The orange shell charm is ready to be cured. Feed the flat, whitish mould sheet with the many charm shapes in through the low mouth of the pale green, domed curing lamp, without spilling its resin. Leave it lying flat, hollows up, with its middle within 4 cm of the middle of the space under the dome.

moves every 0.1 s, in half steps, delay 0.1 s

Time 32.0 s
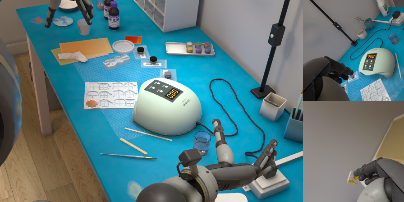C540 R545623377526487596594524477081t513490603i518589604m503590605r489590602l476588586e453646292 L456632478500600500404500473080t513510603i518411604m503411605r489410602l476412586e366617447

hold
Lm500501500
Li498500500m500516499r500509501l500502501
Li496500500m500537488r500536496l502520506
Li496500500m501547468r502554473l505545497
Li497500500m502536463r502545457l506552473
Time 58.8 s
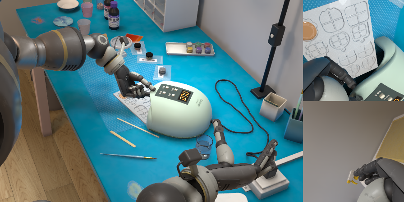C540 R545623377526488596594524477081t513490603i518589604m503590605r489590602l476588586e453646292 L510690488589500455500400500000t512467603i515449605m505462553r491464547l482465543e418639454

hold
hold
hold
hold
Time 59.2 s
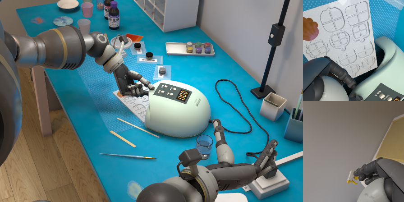C540 R545623377526488596594524477081t513490603i518589604m503590605r489590602l476588586e453646292 L509690489589500454500400500000t512467603i515449605m505462553r491464547l482465543e418639455

hold
hold
L495500506500502500500
L489500512500506500500
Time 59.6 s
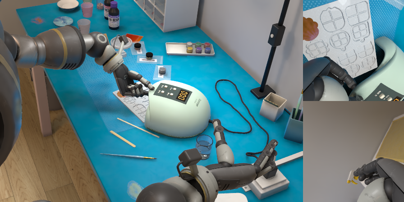C540 R545623377526488596594524477081t513490603i518589604m503590605r489590602l476588586e453646292 L509690489589500454500400500000t512467603i515449605m505462553r491464547l482465543e418639455

L485498519501508498500
L484498521501508498500
L484496521500506500500
L485498517500506500500
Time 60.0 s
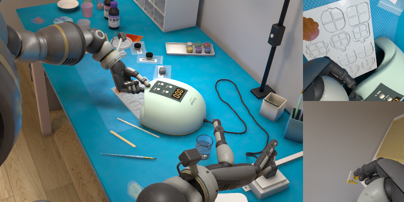C540 R545623377526488596594524477081t513490603i518589604m503590605r489590602l476588586e453646292 L506690492586500449500400500000t512467603i515449605m505462553r491464547l482465543e419637458

L489498512500506500500
L494498508
L501498498
L505500491
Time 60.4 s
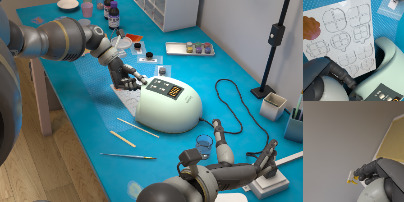C540 R545623377526488596594524477081t513490603i518589604m503590605r489590602l476588586e453646292 L504690495584500447500400500000t512467603i515449605m505462553r491464547l482465543e420635460

L510500485500498500500
L514500482500496500500
L512502486
L507504490
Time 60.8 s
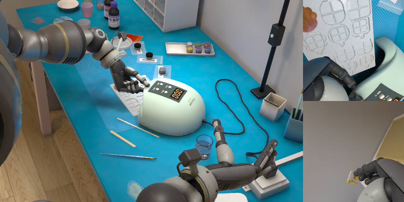C540 R545623377526488596594524477081t513490603i518589604m503590605r489590602l476588586e453646292 L506690492585500448500400501000t512467603i515449605m505462553r491464547l482465543e420636459

hold
hold
hold
Lt501492497i500509497
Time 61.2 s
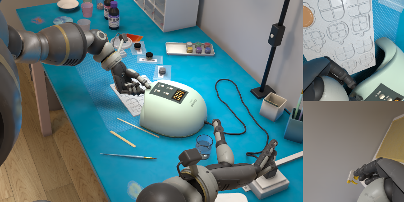C540 R545623377526488596594524477081t513490603i518589604m503590605r489590602l476588586e453646292 L507691491585500448500400501000t512467603i515449605m505462553r491464547l482465543e420637458

Lt499500500i500501500
Lt500501500i500499500
hold
Lt501501500i501500500
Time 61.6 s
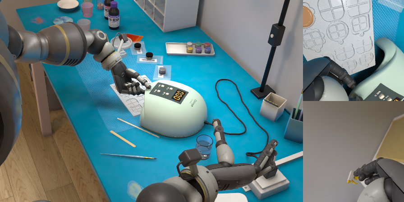C540 R545623377526488596595524477081t513490603i518589604m503590605r489590602l476588586e453646292 L507690491585500448500400501001t512468603i515446605m505462553r491464547l482465543e420637458

Lt500502500
Lt500505500i500496500
Lt500512501i499490500m500501504r500500501l500501501
Lt500516501i498484499m500500505r500502505l501502505
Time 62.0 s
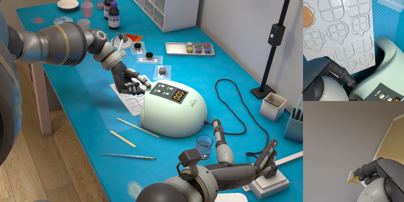C540 R545623377526488596595524477081t513490603i518589604m503590605r489590602l476588586e453646292 L507690491585500448500400501004t512471603i516445605m505462553r491464547l482465543e420637458

Lt501516501i498483500m500500505r500501504l500501504
Lt500515500i498487500m500500505r500502504
Lt501513500i499490500m500500504r500501504l500500503
Lt500513500i499491500m500500504r500501504l501501503
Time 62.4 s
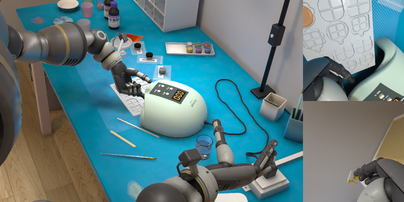C540 R545623377526488596594524477081t513490603i518589604m503590605r489590602l476588586e453646292 L507690491585500448500400501032t512489604i513426605m505463559r491466552l481466547e420637458

Li499494500m500500502r500500503
Li500498500
Li500502500l500500501
hold
